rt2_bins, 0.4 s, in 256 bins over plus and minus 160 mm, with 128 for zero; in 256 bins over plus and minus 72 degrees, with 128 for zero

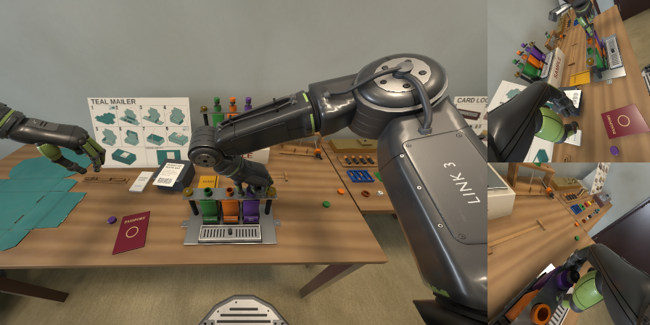R 403 -21 140, -1 0 -100, 29 -96 0, 42, tips 15 18 124, 24 75 125, 6 76 125, -10 40 66, -22 40 59. L 399 399 237, 0 0 -100, -47 88 -1, 14, tips 15 -32 124, 23 -61 126, 7 -61 125, -10 -40 66, -21 -39 59. Base. Head 0 43. Camera 105 3 531, 73 0 -68, 0 -100 0

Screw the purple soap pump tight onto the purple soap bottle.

0 128 128 148 128 128 128 142 128 128 128 128 128 128 128 127 128 128 128 128 128 127 128 128 128 128 128 128 128 218 128 128 128 128 128 128 128 128 128 128 128 128 128 128 128 128 128 128 128 128
